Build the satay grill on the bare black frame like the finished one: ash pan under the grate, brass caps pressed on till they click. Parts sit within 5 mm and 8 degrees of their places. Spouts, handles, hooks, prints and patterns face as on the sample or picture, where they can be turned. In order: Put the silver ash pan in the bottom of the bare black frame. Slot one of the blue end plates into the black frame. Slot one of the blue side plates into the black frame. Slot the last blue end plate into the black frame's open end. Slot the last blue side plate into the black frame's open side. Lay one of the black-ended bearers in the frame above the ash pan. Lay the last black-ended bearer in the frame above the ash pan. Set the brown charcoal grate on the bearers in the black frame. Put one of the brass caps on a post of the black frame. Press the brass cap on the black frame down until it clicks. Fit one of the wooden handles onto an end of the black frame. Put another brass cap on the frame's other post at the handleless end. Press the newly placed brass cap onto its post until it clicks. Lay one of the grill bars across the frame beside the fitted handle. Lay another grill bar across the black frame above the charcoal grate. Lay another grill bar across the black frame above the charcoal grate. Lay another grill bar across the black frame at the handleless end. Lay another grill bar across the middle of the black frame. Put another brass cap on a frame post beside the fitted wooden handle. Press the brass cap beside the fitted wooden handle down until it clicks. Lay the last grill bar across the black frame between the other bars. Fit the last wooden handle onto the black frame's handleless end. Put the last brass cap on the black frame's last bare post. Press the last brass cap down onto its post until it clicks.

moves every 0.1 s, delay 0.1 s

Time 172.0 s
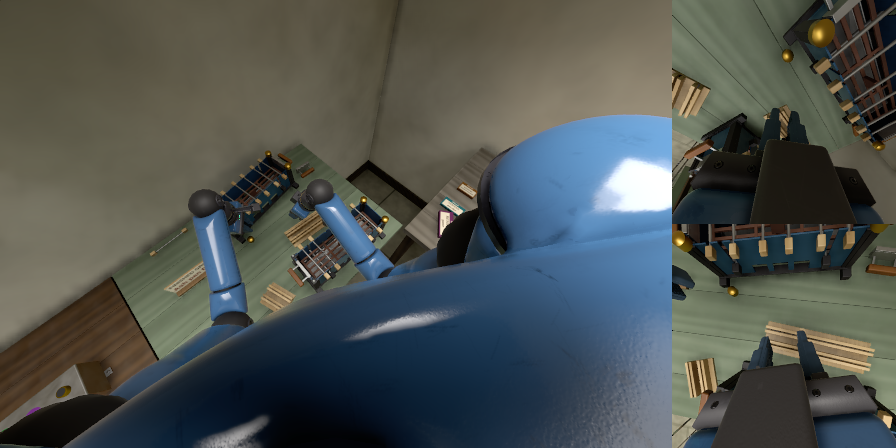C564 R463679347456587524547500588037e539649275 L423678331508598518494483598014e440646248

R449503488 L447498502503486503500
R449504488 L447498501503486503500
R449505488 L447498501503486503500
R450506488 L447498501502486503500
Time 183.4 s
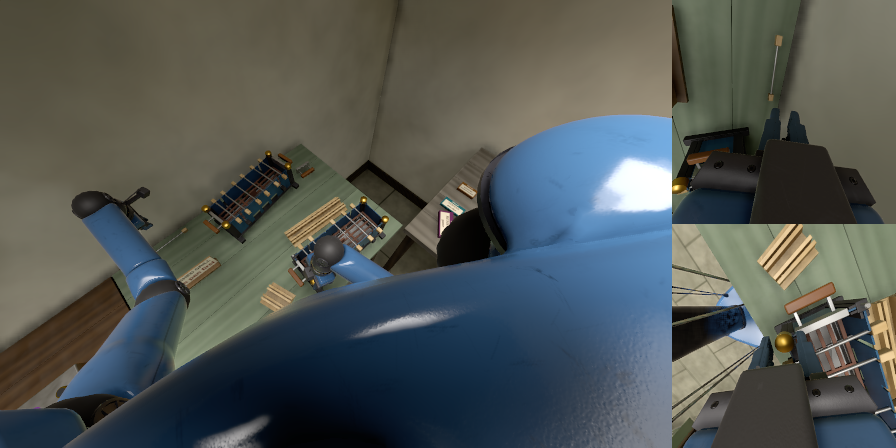C564 R484687286477597488455500589035e567647256 L337676332475594523431466564014e408629263

hold
hold
hold
hold
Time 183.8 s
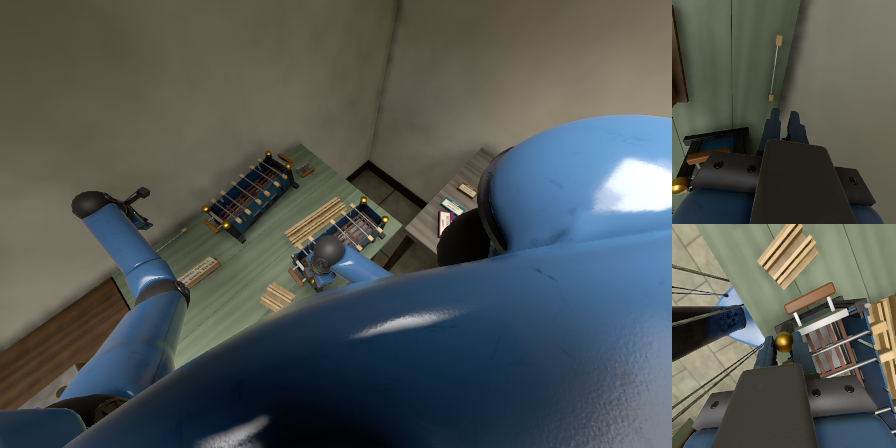C564 R484687286477597488455500589025e567647256 L337676332475594523431466564014e408629262

hold
hold
R500499500
hold
hold
R500498500500500500510
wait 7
R500490499 L495507502
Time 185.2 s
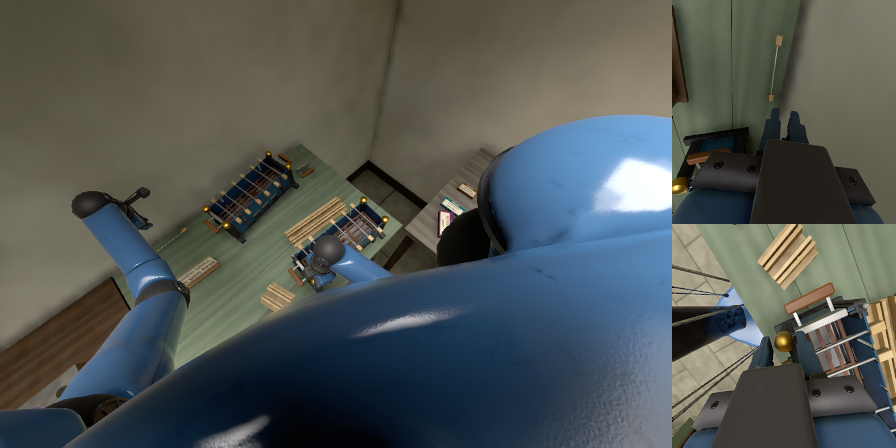C564 R484687286477597488455500589035e567647256 L337676332475594523431466564014e408629263

R502479502500501500492 L491513504
R510479517502506502500 L491513504
R519485532504512504500 L493510503
R526491540506516503500 L497505501
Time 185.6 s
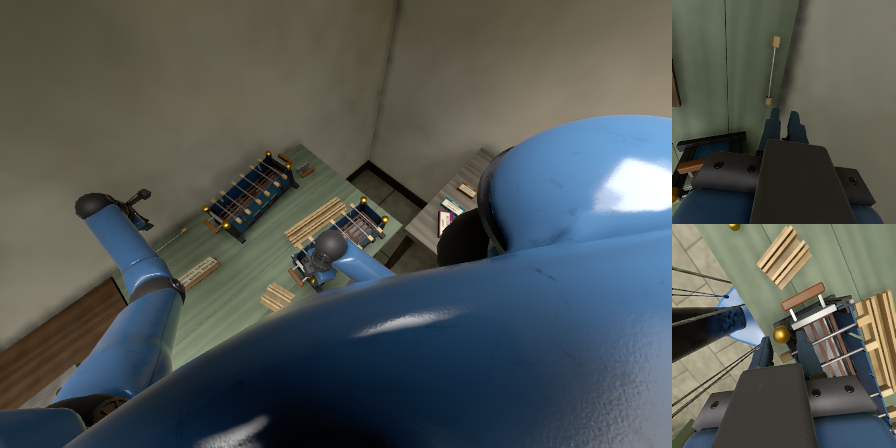C564 R486680290475596490459498591030e566647255 L334680334475594523431466564014e405627264

R529495544506517501500 L500501500
R531498545506517499500
R531500546505516497500
R531501546504516496500
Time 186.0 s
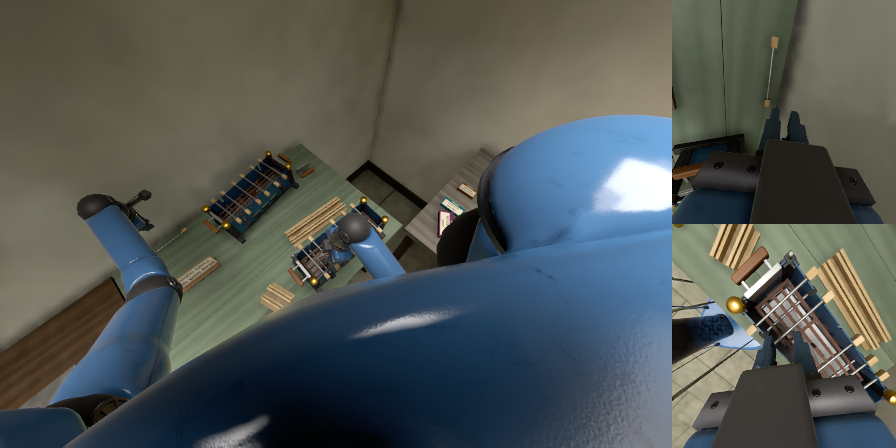C564 R498677308472596505482490598027e563646247 L333681334475594523431466564014e404626265

R531501545503516495500
R531501545502516494500
R532502544501516494500
R533502544501516494500
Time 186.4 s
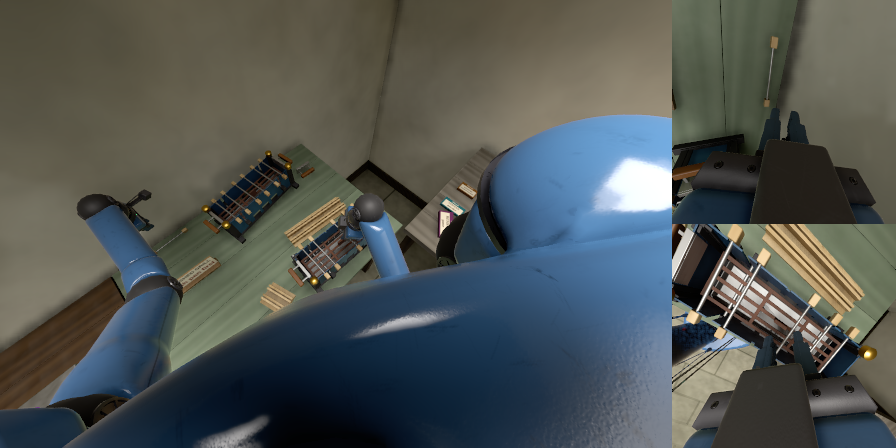C564 R512677328480597514505486599027e553648251 L333682334475594523431466564014e405626264

R533502544500515494500
R532502544499515494500
R531502543499516495500
R531502543499516495500
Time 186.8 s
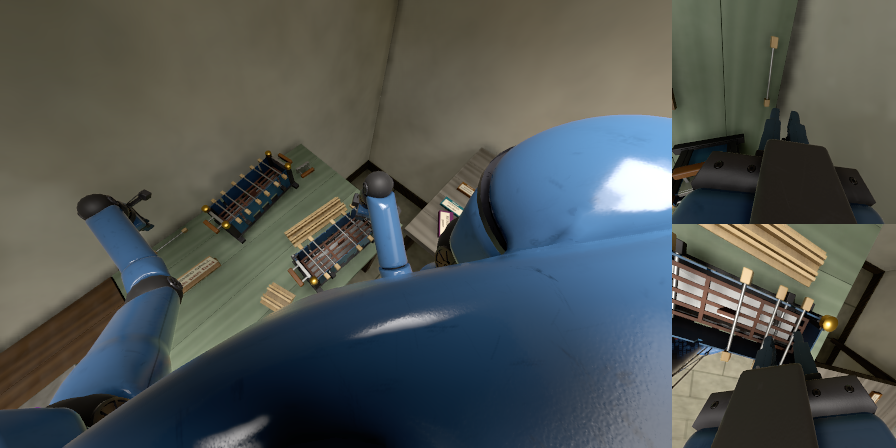C564 R526678347492598517527486595027e547650265 L333681334475594523431466564014e405626265

R532502543498515495500
R532502543498515496500
R531502543498515496500
R531502542497515496500
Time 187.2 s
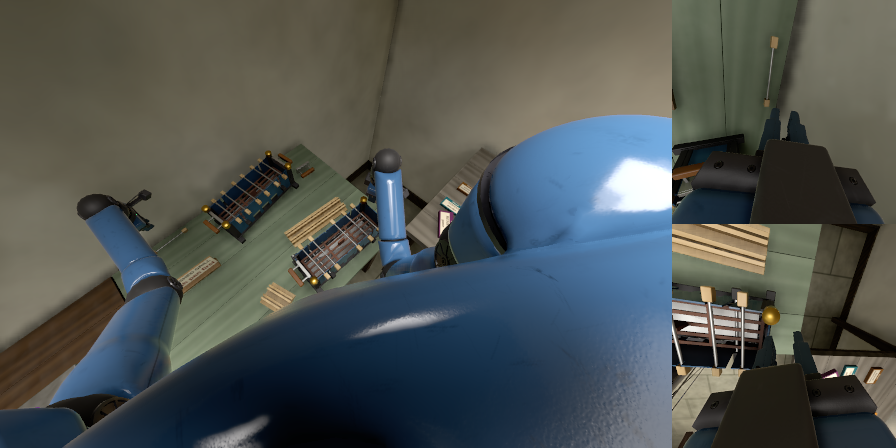C564 R540679366502599515548486587027e545649283 L333682334475594523431466564014e405626264

R531501542496516497500
R531501541495516497500
R531501541494515497500
R529502540492515498500
